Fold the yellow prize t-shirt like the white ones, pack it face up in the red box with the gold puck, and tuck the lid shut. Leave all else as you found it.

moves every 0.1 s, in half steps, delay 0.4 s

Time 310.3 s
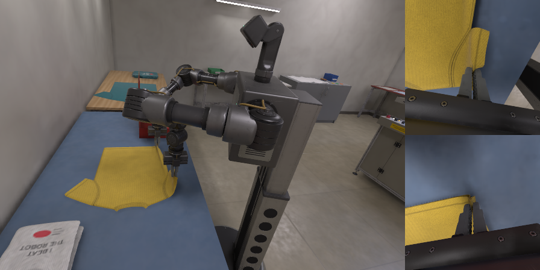C527 R448667527500600500597500525005e483560561 L484657447499600500597501525005e459555404

R486488496504500498500 L461468490501500494500
R487490494504500498500 L460470489501500494500
R486490496504500498500 L457470490501500494500e501470475
R485490498504500498500 L458474488501498494500
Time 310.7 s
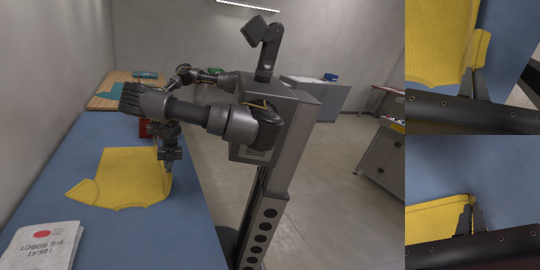C527 R446664526501600501597499525005e482559560 L478650446501600500597498525005e458549399

R486492496504500498500 L457480490501500494500
R486494496506500499500 L458486488501500494500
R486498496504500498500 L458492488501500494500
R486500496505500496500 L458498488502500492500
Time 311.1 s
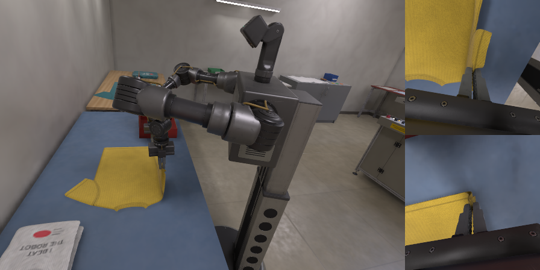C527 R443662525502600503597497525005e480557556 L470644444506600502597494525005e457544392

R486502496505500496500 L460504489502500492500
R486502496505500496500 L460508489502500492500
R486504496505500496500 L460514489502500492500
R486504496506500494500 L460518489502500492500
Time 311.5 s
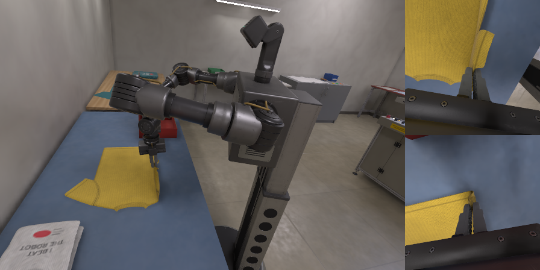C527 R440661524504600506597495525005e477557552 L461642441510599503596489525005e457541387

R486506496506500494500 L458524488501500491500
R486508496503500495500 L460524489501500491500
R488508497503500495500 L464526490502500492500
R489508498 L469524493503500495500
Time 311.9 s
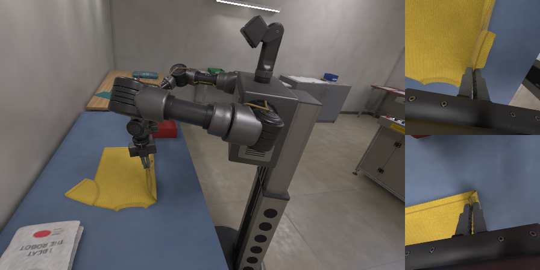C527 R437662524507599509596491525005e475558546 L453644439516599504595483525005e457543385

R492506498504500498500 L477520495502500497500
R497504498 L484516495
R498502499 L492508498501500498500
hold
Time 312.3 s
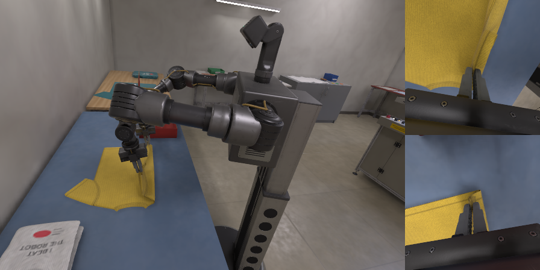C527 R435663523511599512596486524005e473560539 L446649437522597506594477524005e456547386

hold
L500500500
hold
hold
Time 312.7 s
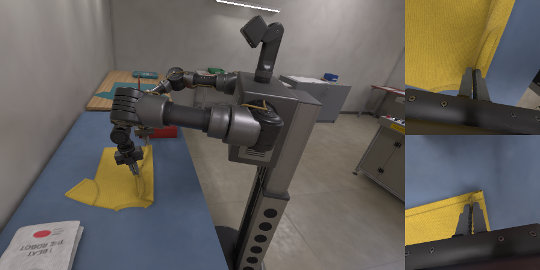C527 R434664523512598513596485524005e472561536 L443651436524597507594475524005e456550387

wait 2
R498500499501500498500 L496504500499500497500
R496500500 L492508498
R492500498501500498500 L486514496500500496500
R489500498502500497500 L484518495502500492500
R488502497502500497500 L480524495504500490500
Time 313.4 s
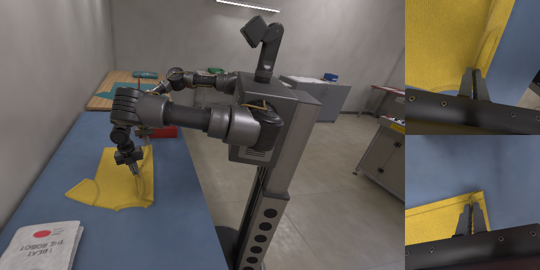C527 R434664523512598513596485524005e472561535 L443651437524597507594475524005e456550387

R486506496503500495500 L478530494503500488500
R486506496503500495500 L476532493503500488500
R486508496503500495500 L479534496503500488500
R489510498503500495500 L480536495502500489500
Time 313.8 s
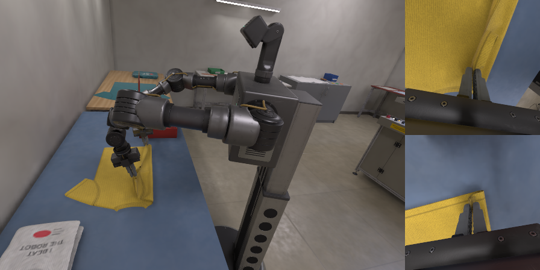C527 R432664522514598514596483524005e471562532 L440654436528596507593471524005e456553390

R490512496503500495500 L482536496502500492500e513558551
R492512498503500495500 L484534495502500492500e518556547
R492512498 L489528495501500494500e519546538
R494510499502500497500 L492522498500500496500e516538531
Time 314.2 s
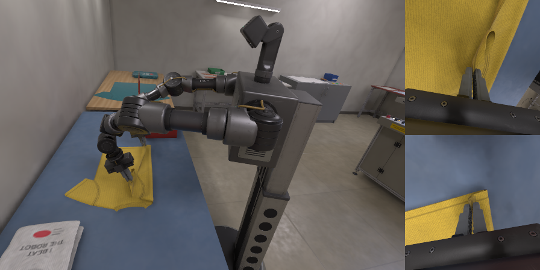C527 R429666522517597516595480523005e470566524 L436661435536593509590463523005e457560397

R496506500 L494514501
L497508501501500498500
L500502500
hold
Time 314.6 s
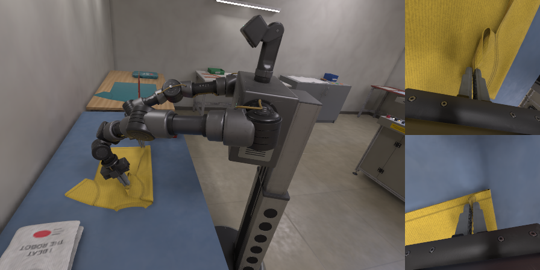C527 R428668521520596517594476523005e471572514 L433667434541591510588458523005e461571406

hold
R500500500
hold
R500500500500500500513 L500500500500500500513
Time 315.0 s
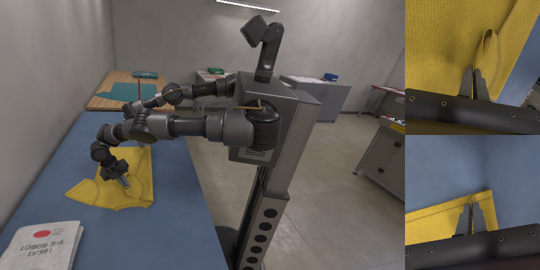C527 R427669521521596518594475523005e471575510 L432668434542590511587456522005e462575409

hold
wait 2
L500498500499500502500
R500500500499500502500
R500500500498500503500 L498498499500500504500
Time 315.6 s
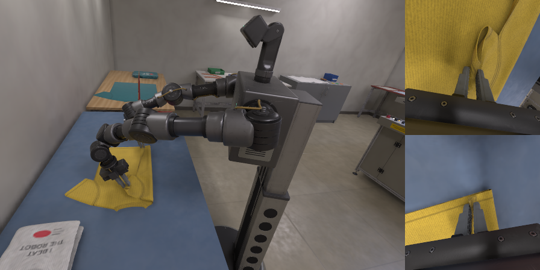C527 R427669521521596518594475523013e471575510 L432668434542590511587456522018e462574409

R500498500499500506500 L498500499499500506503
R498498499498500508503 L497500498496500510500
R496498500498500511500 L495498497497500512500
R494498499498500511504 L492498498496500514500
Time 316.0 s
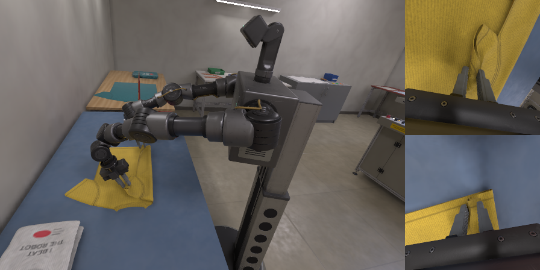C527 R427669521521596518594476523018e471575510 L432668434541590511588457523018e462574408

R495498497498498511500 L492498498496500514500
R493500496496498510505 L492500498496500514503
R491500499496500510500 L488500497496500514500
R489500498496500510500 L485500498496500514500
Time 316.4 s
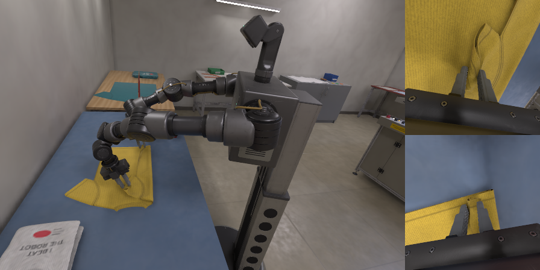C527 R427669521516597516595481523018e471571518 L431668433536593509590463523021e460571405

R488500497496500510500 L485502498497500512500
R486500496496500510500 L483502497497500512500
R486502496496500510500 L483502494498500515500
R487502494498498508503 L480500495498500515503
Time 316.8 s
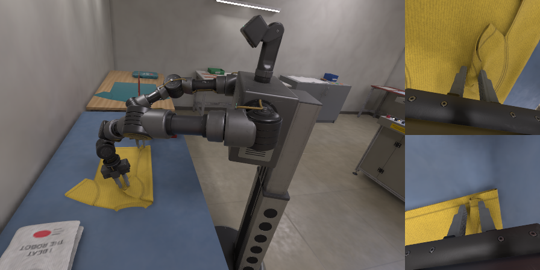C527 R426669521509598515596488524023e471568524 L429668433527596507593472524024e459568400

R486502496499498509500 L481500493496498514500
R483500494498500511504 L478500494497500512504
R477498495497500512500 L472500492496500514500
R473498490497500512500 L465498492496500514500e502506501
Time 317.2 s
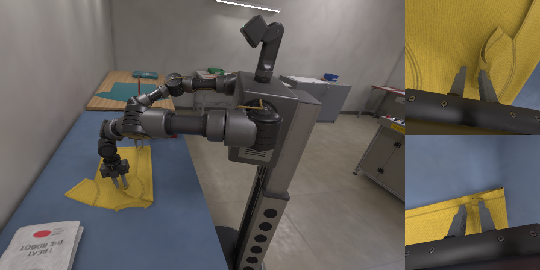C527 R423669520502599513597495524023e471567528 L426669432518598504595482524024e458567398

R471496489499498513500 L461496490496500514500
R476494490500498512504 L466494491497500512503
R485492493501500510500 L479492492498500508500
R496490495501500506500 L492488498
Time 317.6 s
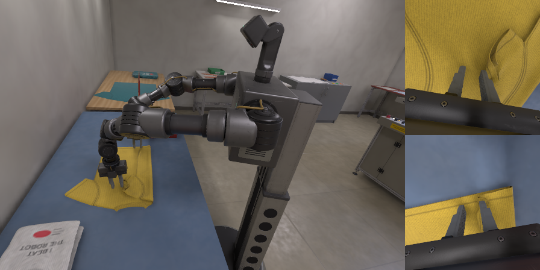C527 R419669519496599511597501525027e471567530 L422669431509600502596491525028e458566397

R499486497502500504500 L497484501499500502500
R502482497502500501503 L497476501499500502503
R502478497502500501500 L498470499
R503472495 L499466497
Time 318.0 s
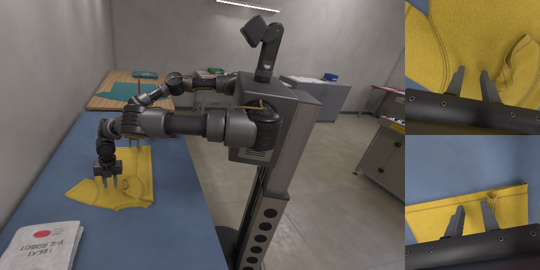C527 R415668517488599511596509526031e471566530 L415668429501600500597499525031e458566397

R504468493502500501500 L498462499
R505466491 L497456501500500500503
R505464491503500499500 L500452500
R507466493503500499503 L500452500
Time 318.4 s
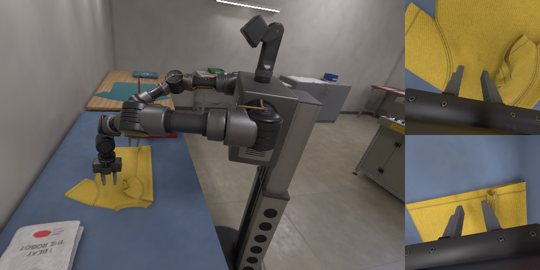C527 R415665517486598512596510526034e471564531 L415663429500600499597500525034e457563396

R505468491 L500458500
R506474494 L501466498
R503480495 L502474501
R502488497 L502484501
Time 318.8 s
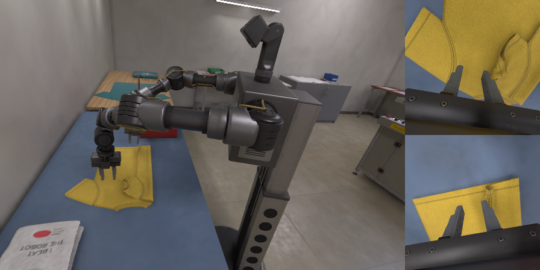C527 R416659515486598513596511526034e471559532 L414656429500600499597500525037e457556394

hold
hold
R500500500502500501500
hold
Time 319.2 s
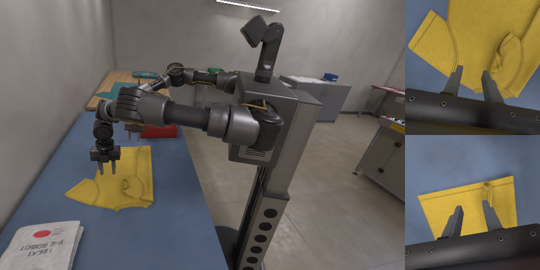C527 R417653514486598514596510526037e471555533 L414649429500600499597500525037e457551392

hold
L500498500 B501500500
B508500500
B521500500
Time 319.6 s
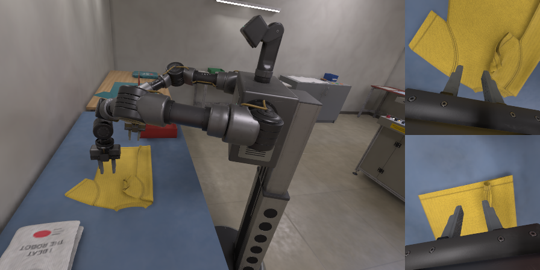C527 R417652514485598515596510526037e471554533 L414647429500600499597500525037e457551392

B536500500
L490508501501500498500 B547500500
B553500500
B553500500
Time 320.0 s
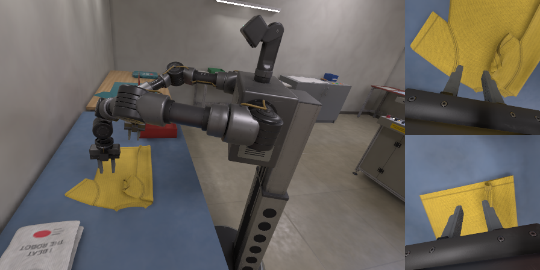C527 R416652514485598515596511526037e470554533 L414647429500600499597500525037e456551393

L503498499 B548500499
R507494500500500500500 B539500499
B526500500
B511500500
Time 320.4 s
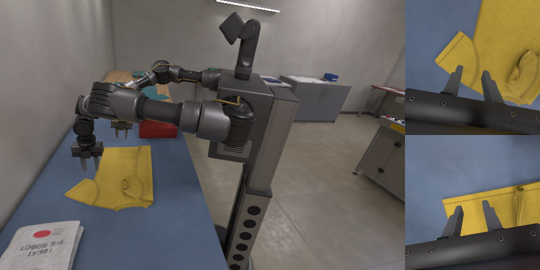C527 R394653516486598515596510526037e452554535 L392648431500600500597500525037e438551394

hold
hold
hold
hold
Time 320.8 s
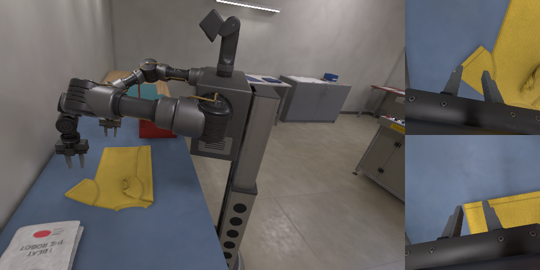C527 R380653518486598515596510526037e436554537 L378648433501600500597499525037e421551396

hold
hold
hold
R504498498 L504498498
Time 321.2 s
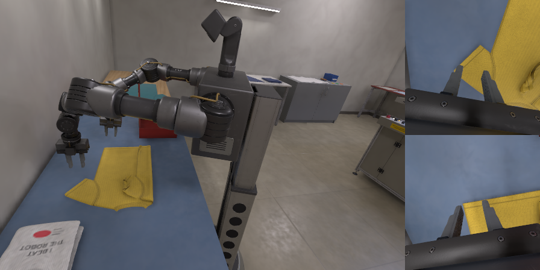C527 R382652518486598515596510526037e435554537 L379647433500600500597500525037e421551396

R499504490499500497500 L502506489
R495512481500500496496 L499516478500500500497
R493520472500500493500 L499528464
R493526465499500490493 L501536453500500500497
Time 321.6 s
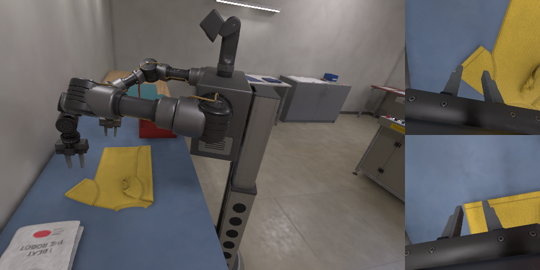C527 R381652518486598515596510526037e435554537 L378647433500600500597500525037e421551396

R492534467498502487500 L503548453
R493542472498502487500 L502556459
R493546481495500492500 L502560471
R494544491495500497500 L501556479
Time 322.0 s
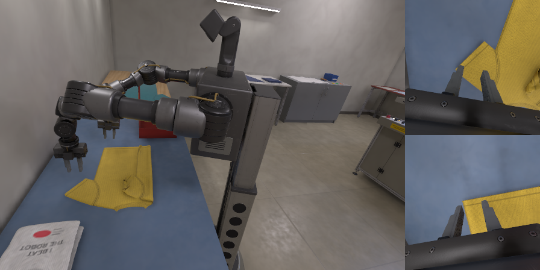C527 R380655514490598514596507526030e434556532 L378651428500600500597500525030e420552393

R495534497494500499500 L502546489
R498524499 L500532496
R499512497
L500506500
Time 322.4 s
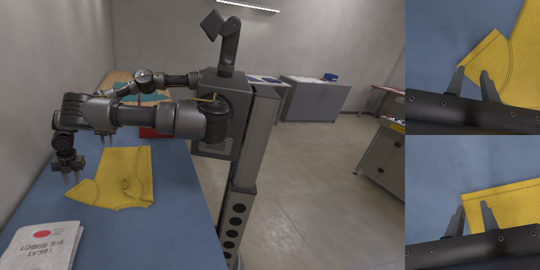C527 R379663509497599512597500525030e434565518 L379662420500600500597500525030e420558388

hold
hold
hold
hold
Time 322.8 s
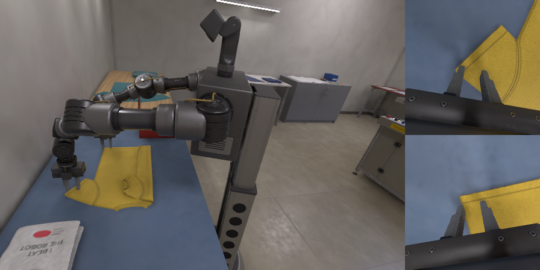C527 R378667508497599510597500525030e435571515 L379667420500600500597500525030e421564388

R500502500498500499500 L501502498
R500506500 L499506497
R500510500497500501500 L498510496e504514498
R498512499496500500500 L496512495e504520498
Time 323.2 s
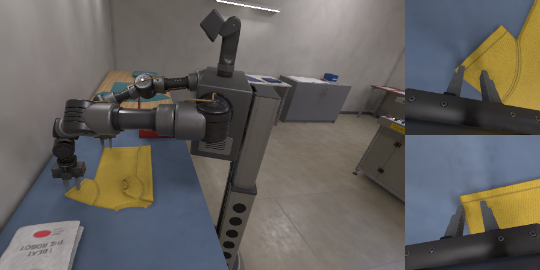C527 R378668508497599510597500525030e435571515 L379668420500600500597500525030e421564388

R499514502 L496514495
R498514499497500498500 L496514495
R498512499 L497512498
R498508499497500501500 L497508498
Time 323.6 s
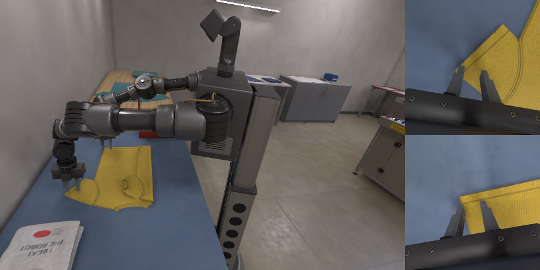C527 R378669508497600509597500525030e435572515 L379669419500600500597500525030e421565388

R500504500
hold
hold
hold
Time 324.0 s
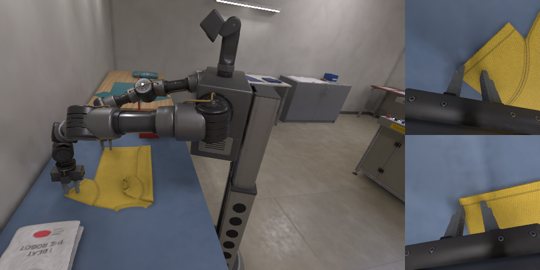C527 R378671508499600507597500525030e436575512 L378672418500600500597500525030e421568389

hold
R500502500
R500502500500500500496 L500502500500500500496
R502502501
R502502501500500500495 L503502499500500500492
R502502501 L504502500
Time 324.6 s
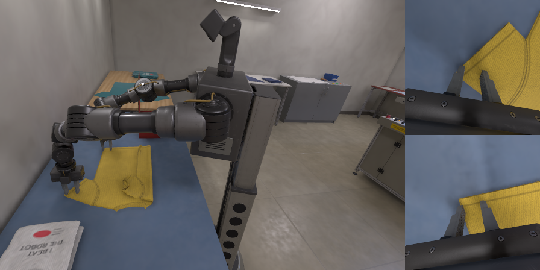C527 R378672508498600506597500525030e436575513 L378672418500600500597500525030e421569389

R502502501500500500497 L504502500500498500496
R504502500 L503502502
R503502502500500500496 L503502502500500500496
R503502502 L503502502
